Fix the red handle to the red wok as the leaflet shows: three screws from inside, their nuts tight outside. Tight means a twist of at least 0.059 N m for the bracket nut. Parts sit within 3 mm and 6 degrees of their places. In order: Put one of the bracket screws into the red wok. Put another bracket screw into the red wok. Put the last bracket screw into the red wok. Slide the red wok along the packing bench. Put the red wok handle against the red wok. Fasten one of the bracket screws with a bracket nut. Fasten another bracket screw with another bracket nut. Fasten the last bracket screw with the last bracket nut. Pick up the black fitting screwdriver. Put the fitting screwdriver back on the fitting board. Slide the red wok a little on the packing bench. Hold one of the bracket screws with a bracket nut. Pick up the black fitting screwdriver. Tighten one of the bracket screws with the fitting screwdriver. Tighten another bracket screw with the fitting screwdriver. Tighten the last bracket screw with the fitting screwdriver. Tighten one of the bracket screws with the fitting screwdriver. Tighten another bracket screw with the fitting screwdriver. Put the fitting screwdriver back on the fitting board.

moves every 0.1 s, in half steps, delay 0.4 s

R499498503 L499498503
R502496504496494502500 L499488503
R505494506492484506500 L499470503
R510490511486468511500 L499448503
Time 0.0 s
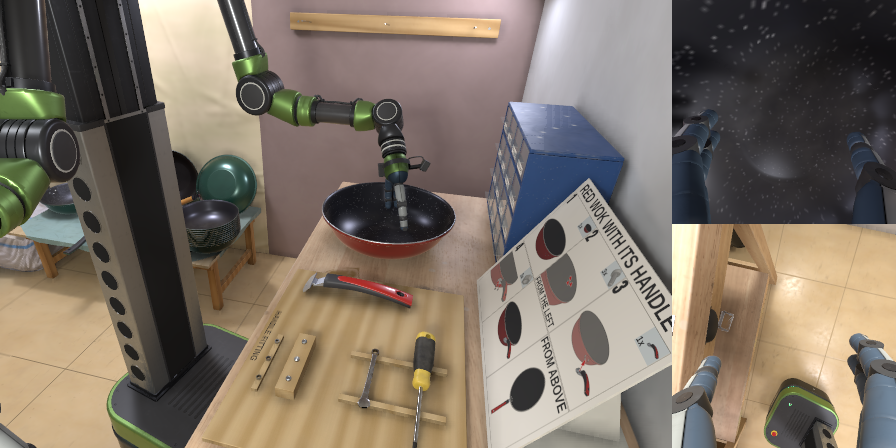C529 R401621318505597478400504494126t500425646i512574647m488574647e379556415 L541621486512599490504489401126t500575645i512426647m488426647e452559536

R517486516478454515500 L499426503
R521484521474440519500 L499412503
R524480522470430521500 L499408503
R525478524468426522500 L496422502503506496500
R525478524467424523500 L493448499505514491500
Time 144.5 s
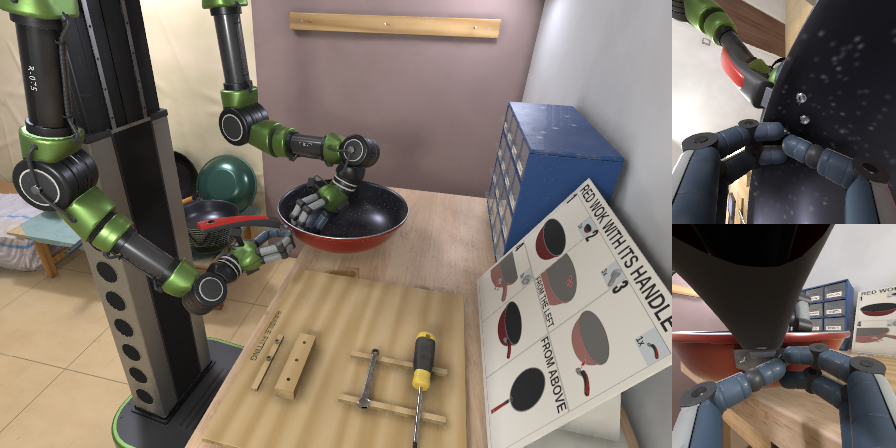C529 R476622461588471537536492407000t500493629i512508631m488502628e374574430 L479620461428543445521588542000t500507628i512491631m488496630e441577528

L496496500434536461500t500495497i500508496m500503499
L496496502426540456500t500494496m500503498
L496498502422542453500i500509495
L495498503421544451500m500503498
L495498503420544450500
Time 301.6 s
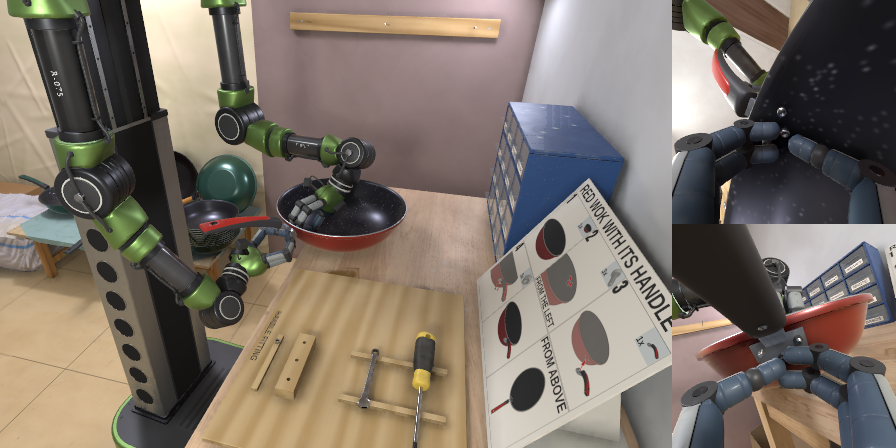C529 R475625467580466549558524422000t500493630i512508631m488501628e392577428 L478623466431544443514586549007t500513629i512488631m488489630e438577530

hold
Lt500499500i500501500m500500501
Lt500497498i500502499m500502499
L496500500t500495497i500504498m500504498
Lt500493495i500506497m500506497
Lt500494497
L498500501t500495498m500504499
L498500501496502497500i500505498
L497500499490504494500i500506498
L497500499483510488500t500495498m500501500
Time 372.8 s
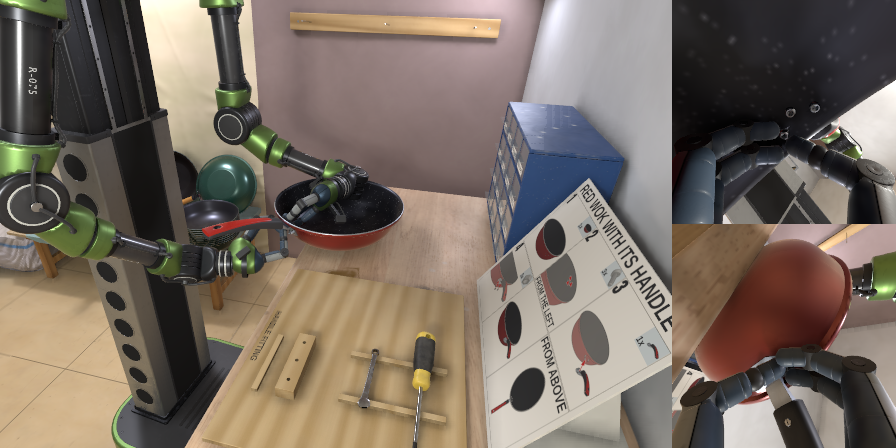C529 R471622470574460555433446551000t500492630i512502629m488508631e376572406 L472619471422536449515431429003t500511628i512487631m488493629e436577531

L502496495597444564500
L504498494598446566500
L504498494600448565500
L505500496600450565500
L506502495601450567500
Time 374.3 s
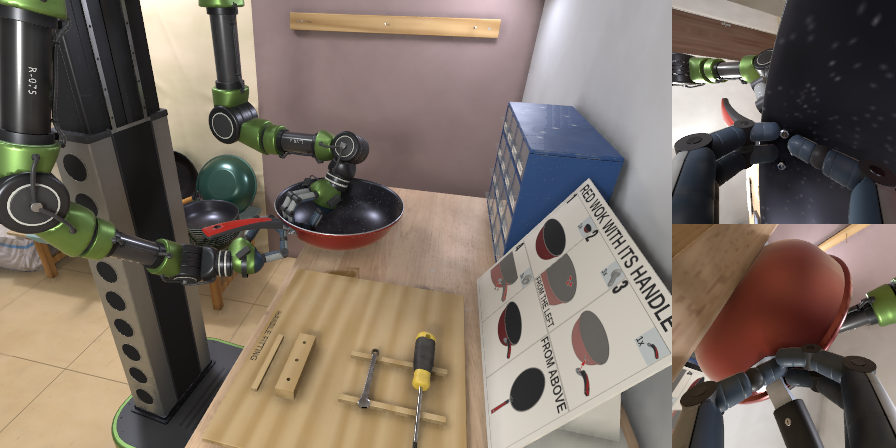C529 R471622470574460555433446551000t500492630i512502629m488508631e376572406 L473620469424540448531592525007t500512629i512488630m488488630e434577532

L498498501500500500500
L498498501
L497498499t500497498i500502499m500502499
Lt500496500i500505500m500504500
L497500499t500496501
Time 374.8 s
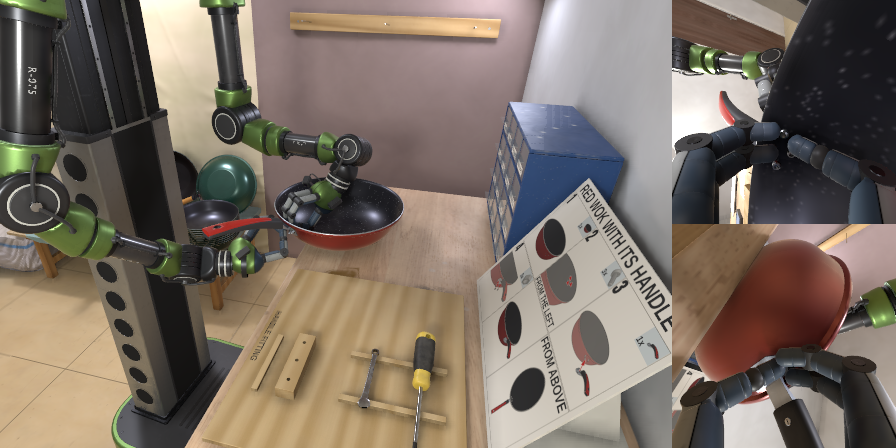C529 R471622470574460555433446551000t500492630i512502629m488508631e376572406 L473620469424539449523591536007t500512629i512488630m488488630e436577532

Lt500497502i500504501m500504501
Lt500501501i500499500m500504501
L498500501496502497500t500499500i500501499m500502500
L496500500492504493500t500497498i500503498m500501499
L496498500483510488500i500504498
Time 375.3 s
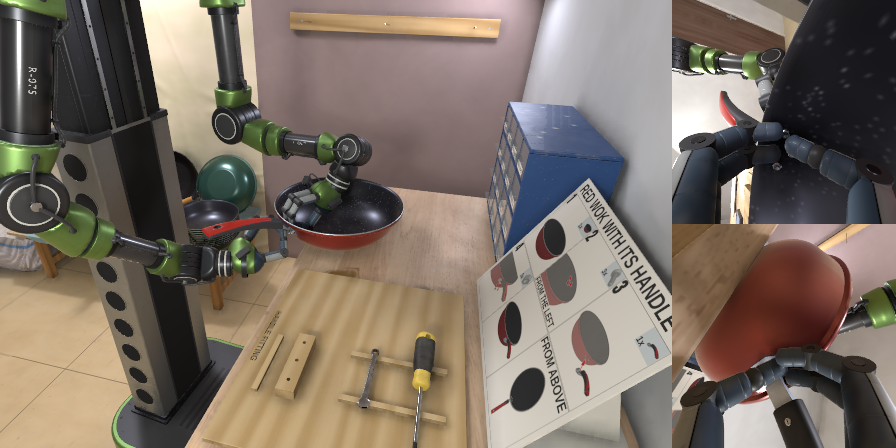C529 R471622470574460555433446551000t500492630i512502629m488508631e376572406 L473620469424540449523591536001t500509629i512491630m488491630e436577532

L496498500474514479500t500496498i500505498m500501499
L496498500465520473500
L496496500453524463500t500496498m500501499
R499498503 L494496501443530456500i500506497m500501499
L495496503436532451500t500495497m500502499
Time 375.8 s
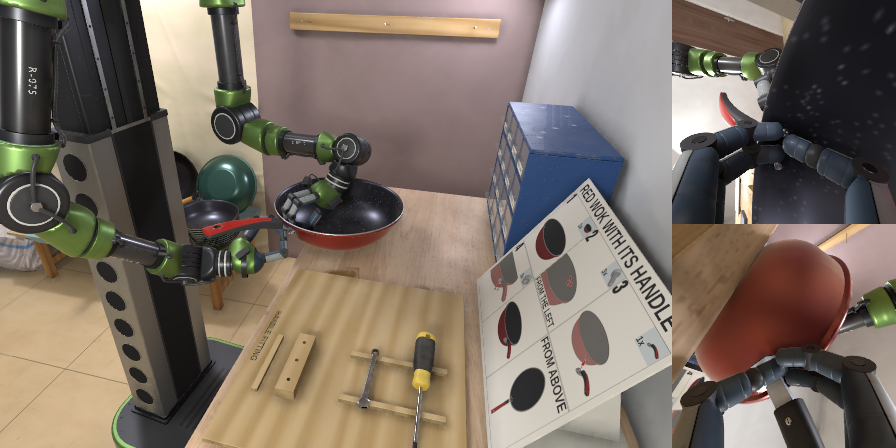C529 R471622470574460555433446551000t500492630i512502629m488508631e376572406 L473620469424540449527591532000t500508629i512491631m488494630e435577532

L495496503433534448500i500507497
L495496503430534447500
L495498504427534446500
L495500504426534447500
L495500504424534448500
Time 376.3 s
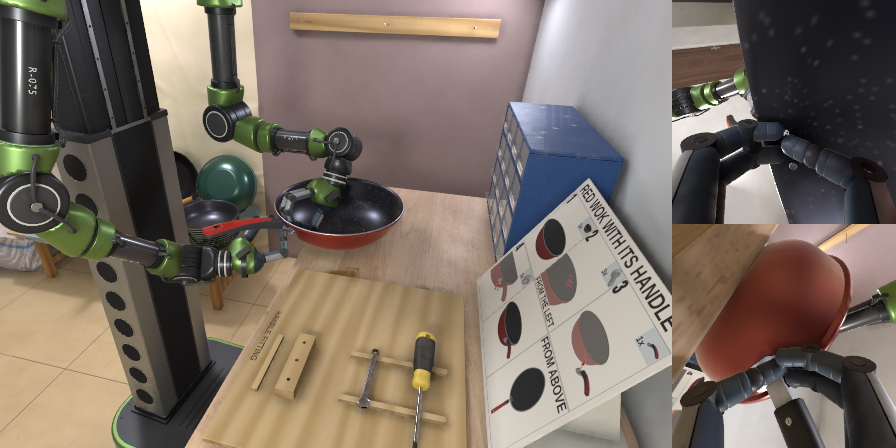C529 R471622470574460555433446551000t500492630i512502629m488508631e376572406 L473619468425542449551586495000t500506628i512491631m488495629e428577535

L495502504425534450500t500494497i500507497m500502499
L495502504425534450500
L495502504423536451500t500493495i500508496m500503498
L495502504423536451500
L495504504424538452500
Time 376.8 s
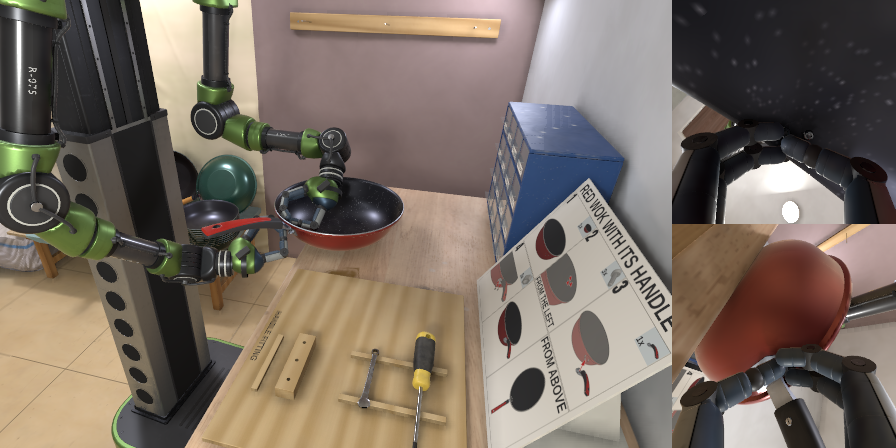C529 R471622470574460555433446551000t500492630i512502629m488508631e376572406 L472618469427542446568547445000t500506628i512491631m488496629e420576537

L495504504426540452500
L497504504426542452500
L496504502426540453500
L496504502433538457500
L498504501442534463500
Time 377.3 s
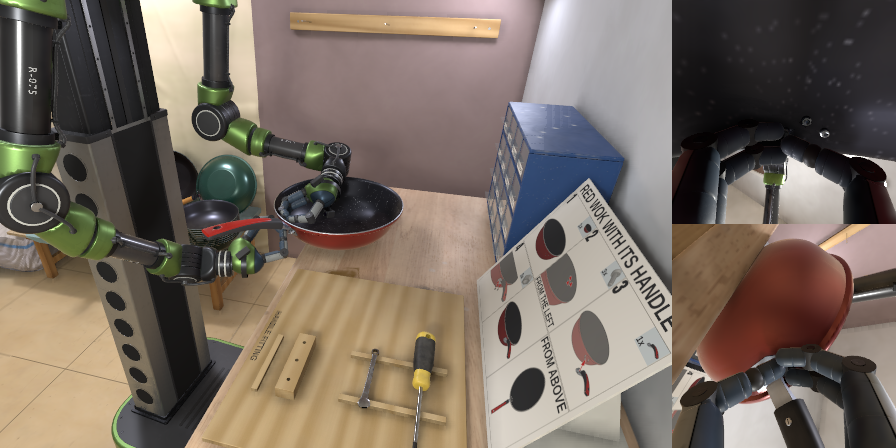C529 R471622470574460555433446551000t500492630i512502629m488508631e376572406 L472618470426539445558495419000t500506629i512491631m488497628e422576535

L498502501452530470500
L498502501465522477500
L498500501478514486500
hold
hold
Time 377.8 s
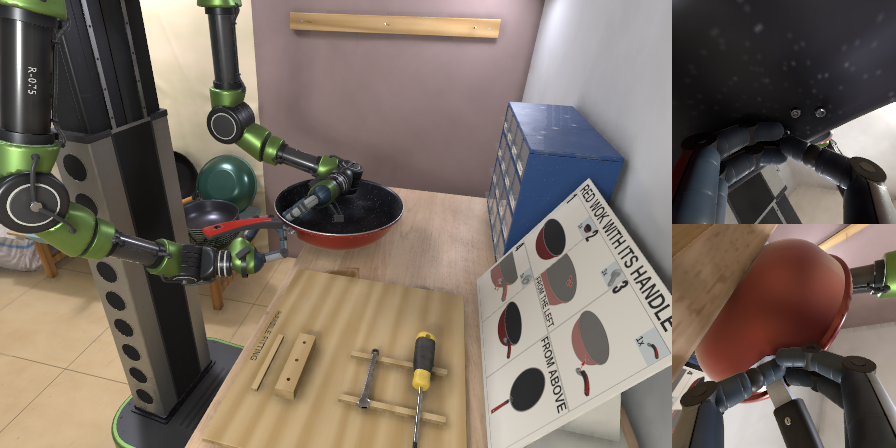C529 R471622469574460555433446551000t500493630i512502629m488508632e376572406 L471619471423537448521438425000t500505628i512491631m488497628e433577532

hold
hold
Lt500494496m500501499
Lt500499499i500505498m500498501
Lt500505500i500500499m500494502
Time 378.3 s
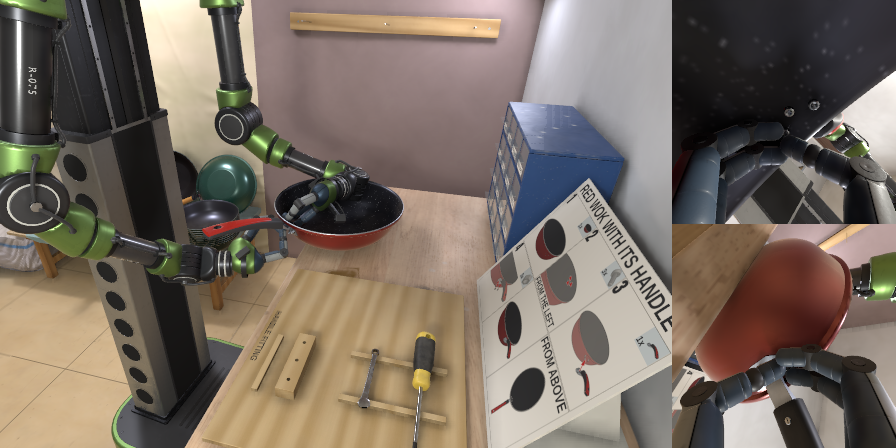C529 R471622469574460555433446551000t500493630i512502629m488508632e376572406 L471619471422537449507425434000t500505628i512491631m488497628e437577531

L500498500501498502500t500508501i500497499m500492502
L500498500513492509500m500493502
L501496502527482520500t500506501i500496500
L501496502550470534500t500502501i500499501m500497501
L501496502566458546500
L500496500577450554500t500499500
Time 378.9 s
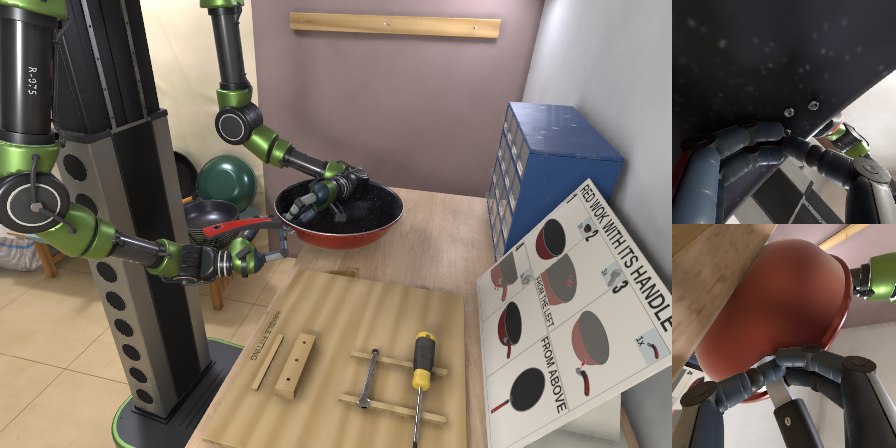C529 R471622470574460555433446551000t500493630i512502629m488508632e376572406 L472619471422537449507425434001t500509628i512490630m488492629e437577531

L501494497582448556500
L500496496585448557500
L502496495587450556500m500501500
L503498496588450558500
L503498496588452558500
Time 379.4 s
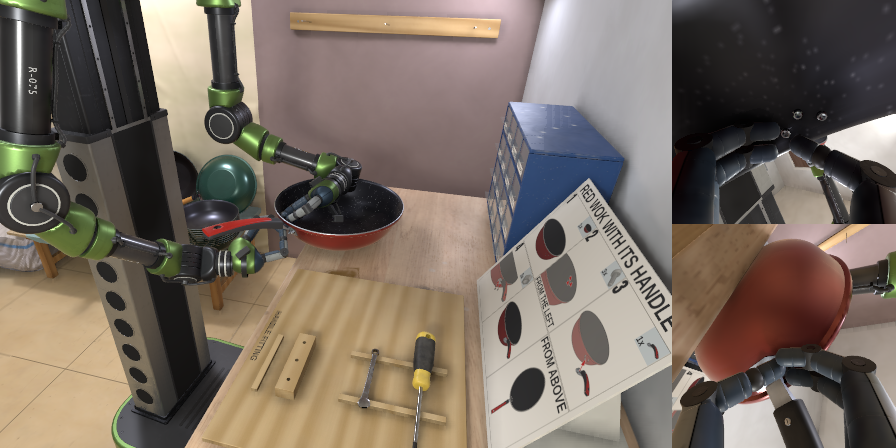C529 R471622470574460555433446551000t500493630i512502629m488508631e376572406 L472619471424537446537456418009t500514630i512488631m488488631e429577533

L503500496588454558500
L505500496589456559500
L505502496589456561500
L505502496589456561500
L505504497588456562500
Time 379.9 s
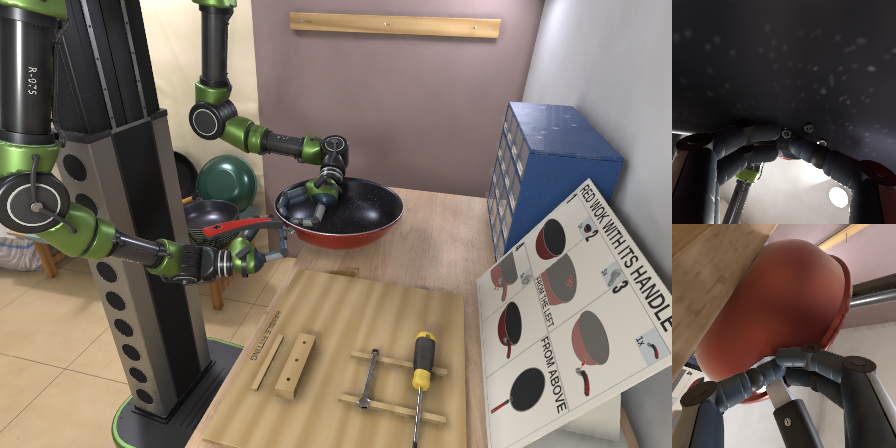C529 R471622470574460555433446551000t500493630i512502629m488508631e376572406 L473618470427540444566520428008t500513629i512488631m488488631e419575536

L504504498586456563500
L504506498578458560500
L501504497567464552500
L499504498546476536500
L498502501527488518500
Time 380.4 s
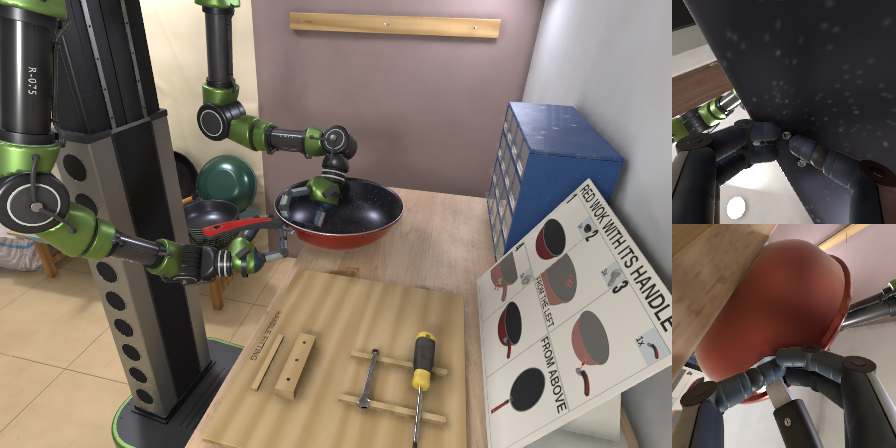C529 R471622470574460555433446551000t500493630i512502629m488508631e376572406 L473619469426542448559579481008t500513629i512488631m488488631e426576536

L498500501
hold
hold
hold
Lt500499499i500501499
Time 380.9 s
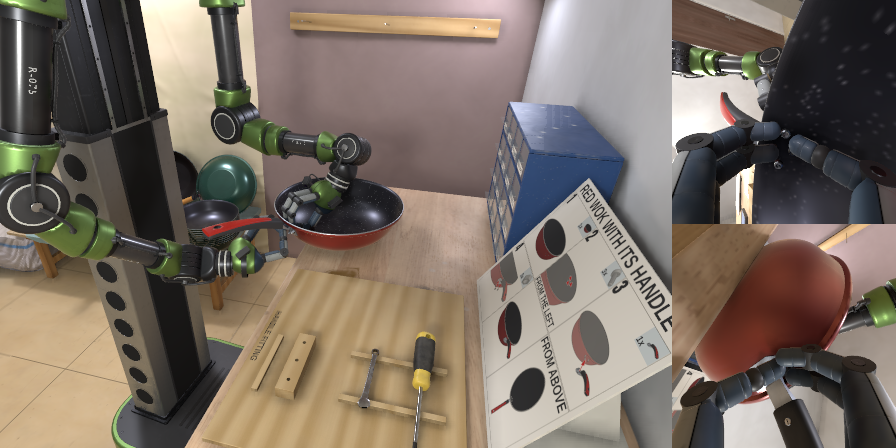C529 R471622470574460555433446551000t500493630i512502629m488508631e376572406 L474620469424540448524591534008t500513629i512488631m488488631e435577532

L497500499t500497498i500503498m500502499
Lt500495500i500505500m500505500
Lt500496501
Lt500497502i500504501m500504501
L498500501497500499500t500501500i500500499m500500499
L497500499493502495500t500498498i500502498m500501499
L497500499487508491500
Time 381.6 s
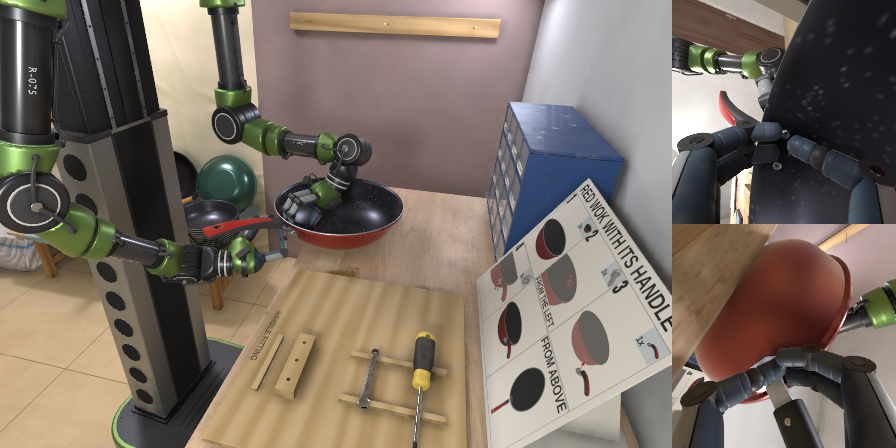C529 R471622470574460555433446551000t500493630i512502629m488508631e376572406 L473620469424540449523590536004t500511628i512490630m488490630e436577532

L497498499476514483500t500497498i500504498m500502499
L498496501468518475500t500498499
L496496502457524465500t500498500
L496496502446528457500
L495496503439532452500
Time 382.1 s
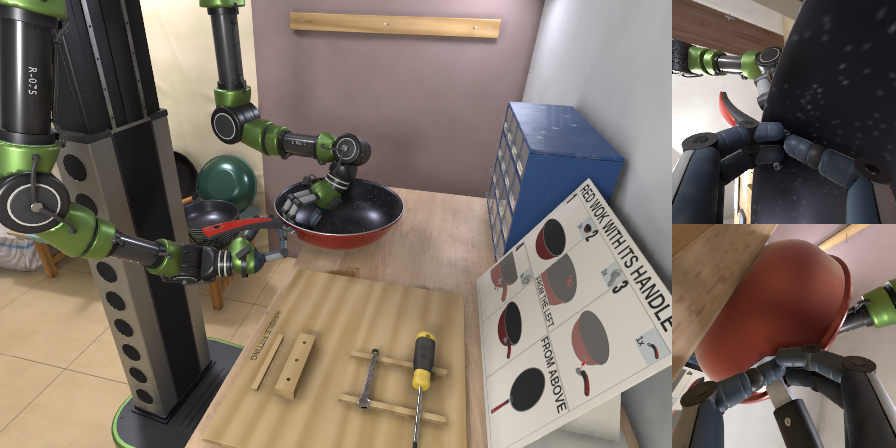C529 R471622470574460555433446551000t500493630i512502629m488508631e376572406 L473620468424540448525591534000t500509629i512492631m488493630e435577532

L495496503433532448500
L495496503430534447500
L493496503428534448500
L493498503426534449500
L494498505426532449500
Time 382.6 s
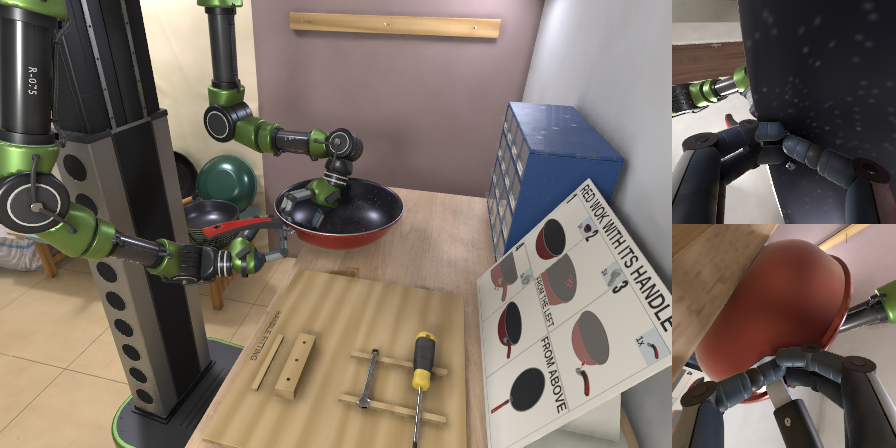C529 R471622470574460555433446551000t500493630i512502629m488508632e376572406 L473620468425542449550587498000t500508628i512492631m488495629e429577535

L494500505425534450500
L494500505425534450500
L494502505425536450500
L494502505425536450500
L495504504425538450500
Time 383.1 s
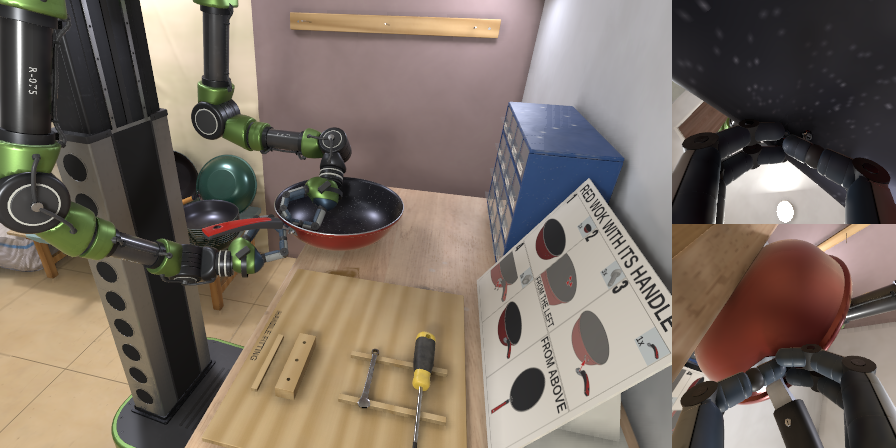C529 R471622470574460555433446551000t500493630i512502629m488509632e376572406 L473619469427542446568551448000t500508629i512492631m488495629e420576537

L495504504426540452500
L495504504426542452500
L495504504426542453500
L496504502433540457500
L496504502439538461500i500505497
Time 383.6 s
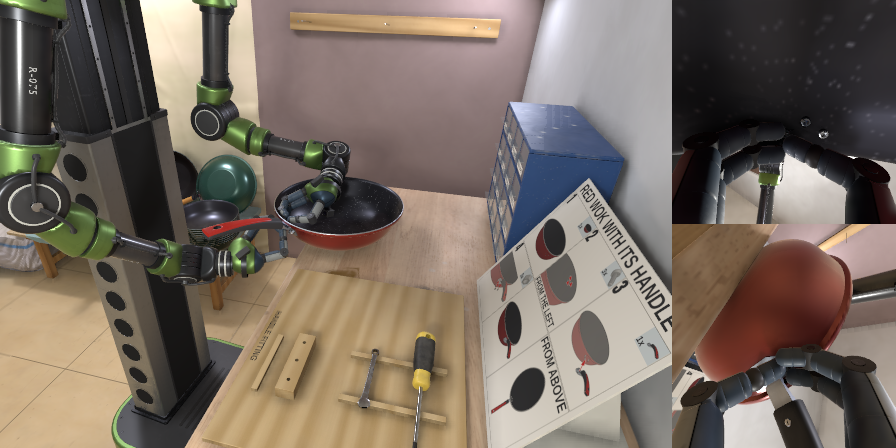C529 R471622470574460555433446551000t500493630i512502629m488508632e376572406 L472618469427539444560498420000t500508629i512492631m488495629e421576535

L496502502450532466500
L497502504461526474500
L496502502474516484500
L496500502487510491500
L496500502
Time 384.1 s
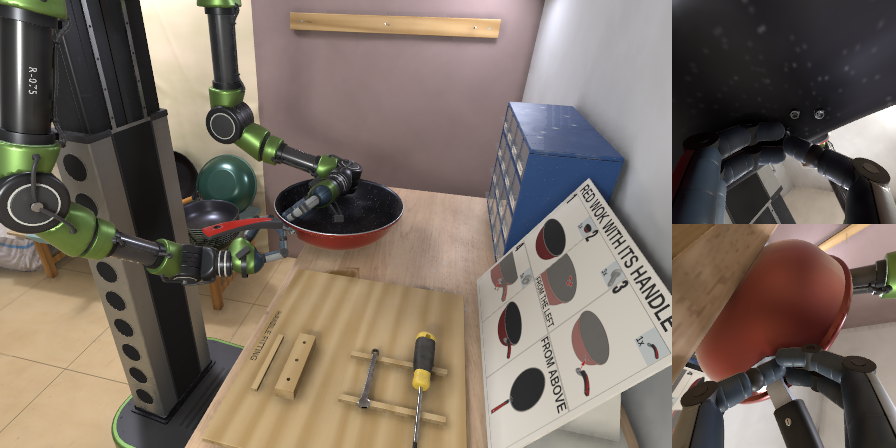C529 R471622470574460555433446551000t500493630i512502629m488508632e376572406 L472619470424537447524439424000t500508628i512492631m488495629e432577532

hold
hold
Lt500499500i500504498
Li500501499
L498500501t500501500i500499500m500499500
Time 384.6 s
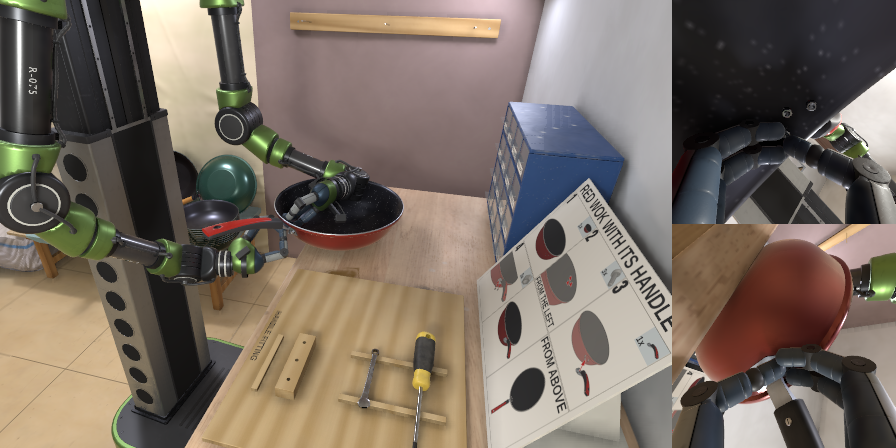C529 R471622470574460555433446551000t500493630i512502629m488508632e376572406 L472619470422537449508425435000t500508628i512492631m488495629e437577531

L498500501503498501500t500502500i500497500m500498500
L499498503513490509500t500504500i500496500m500496500
L501498502527482520500
L501496502548468535500t500503500m500497500
L503494501566458546500m500497501
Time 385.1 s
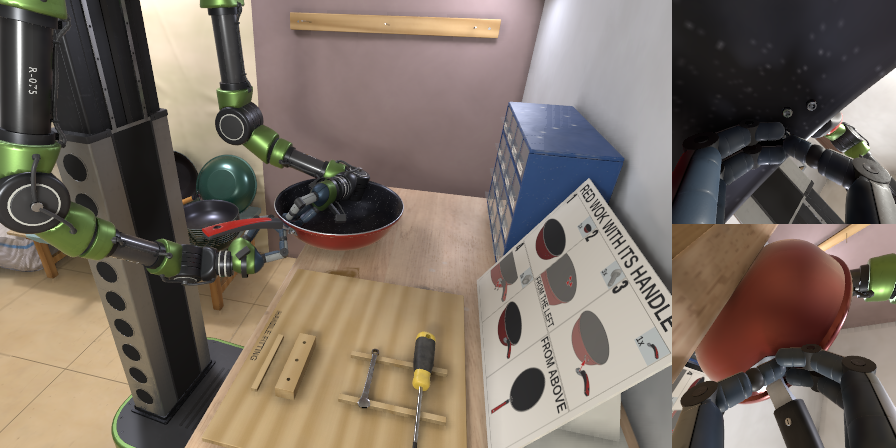C529 R471622470574460555433446551000t500493630i512502629m488508632e376572406 L472619471422537449507425435000t500508628i512491631m488495629e438577531

L500494500577450554500t500501500
L501494497583448558500t500501501i500500499m500498501
L500496496585448557500m500498501
L502496495586450558500
L502498495588450558500
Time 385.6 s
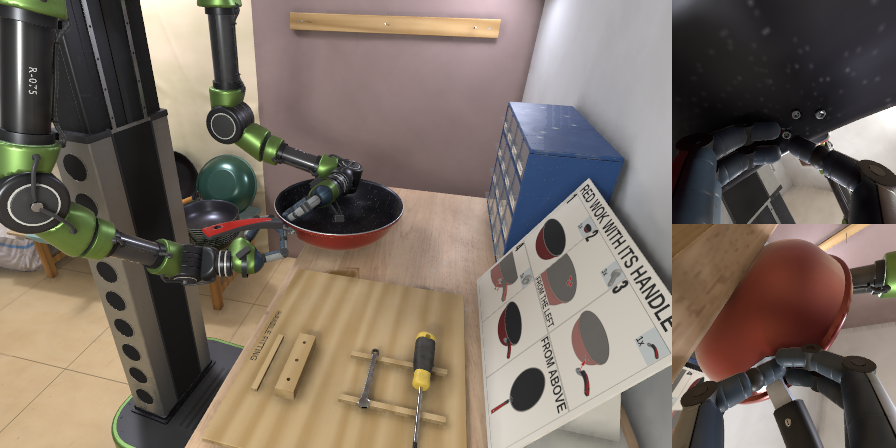C529 R471622470574460555433446551000t500493630i512502629m488508631e376572406 L472619471424537446533450420006t500512628i512488631m488490629e431577532

L505498496588452558500
L503500496588454558500
L505500496589456559500
L505502496589456561500
L505502497588456562500
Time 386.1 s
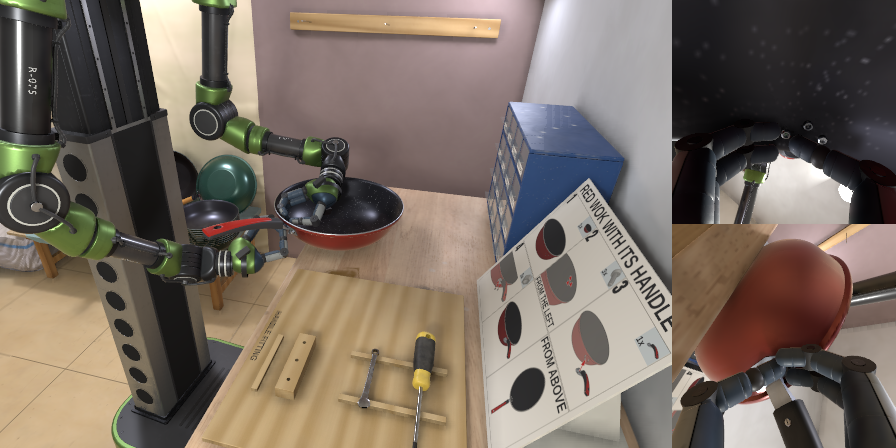C529 R471622470574460555433446551000t500493630i512502629m488508631e376572406 L472618470427540444567520428008t500513629i512488630m488488630e420576535

L505504497588456562500
L504504498586456563500
L503506496580458559500
L501506497568464554500
L499504498547476537500
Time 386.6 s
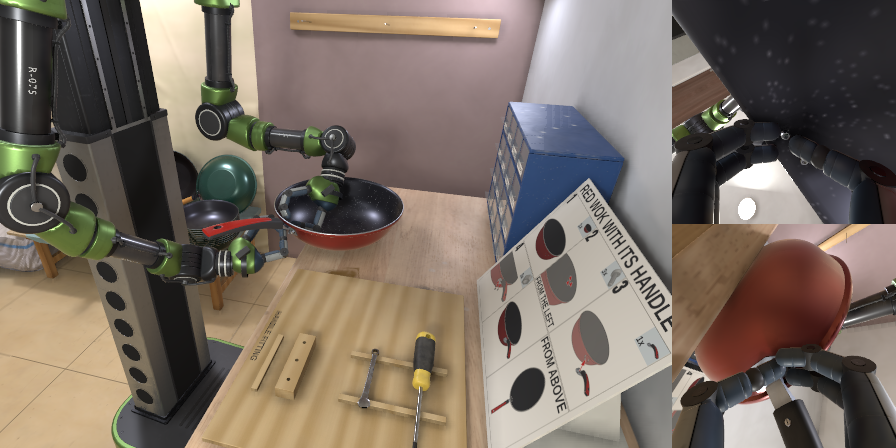C529 R471622470574460555433446551000t500493630i512502629m488508631e376572406 L473619469426542447559579481008t500513629i512488630m488488630e424576537

hold
hold
L498498501503498501500
hold
hold
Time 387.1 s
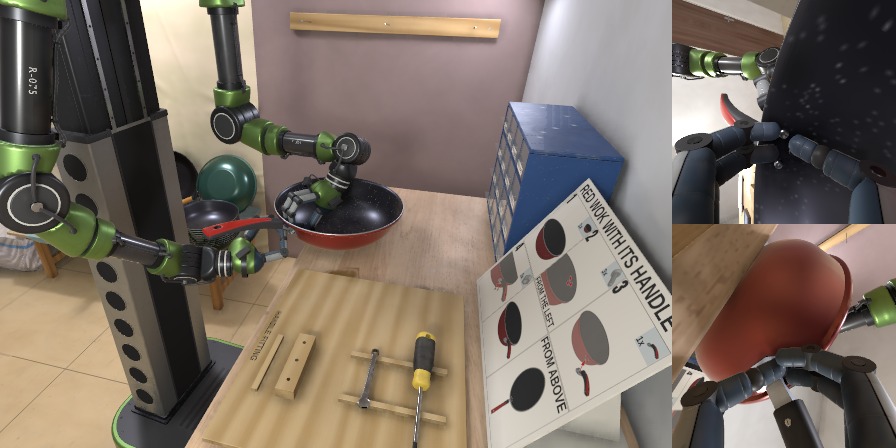C529 R471622470574460555433446551000t500493630i512502629m488508631e376572406 L474620469424539448525591533008t500513629i512488630m488488630e435577532

hold
L497500499t500499500i500501500
Lt500497498i500502499m500502499
Lt500495500i500505500m500504500
hold
Lt500496501i500504501m500504501
L497498499499502498500t500501501i500499500m500504501
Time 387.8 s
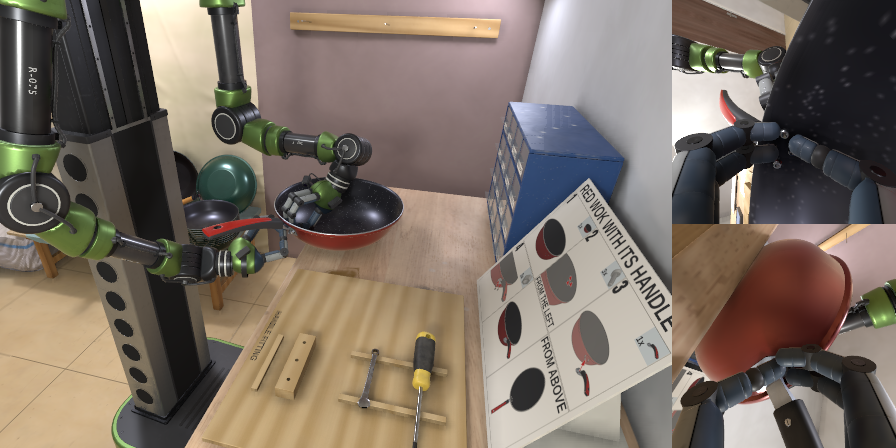C529 R471622470574460555433446551000t500493630i512502629m488508631e376572406 L474620469424540448523591536008t500513629i512488630m488488630e436577532

L497498499493504495500t500499499i500502499m500500499
L497498499486508489500t500497498i500503498m500501499
L497498499476514483500
L496498502468518475500i500504498
L496498502457524465500
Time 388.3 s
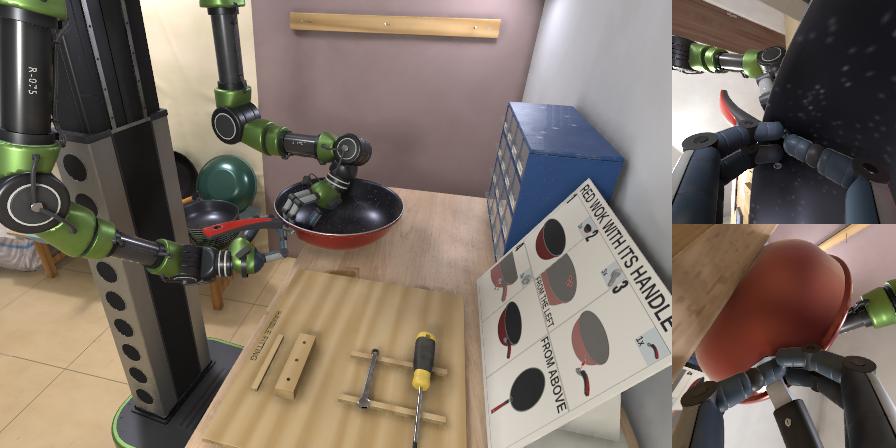C529 R471622470574460555433446551000t500493630i512502629m488508631e376572406 L473620468424540448523591536000t500508630i512491631m488493631e436577532

L496496502448528456500t500498499
L495496503439532452500
L495496503433532448500
Rt500507496m500490493 L495496503430534447500
L495498504427534446500
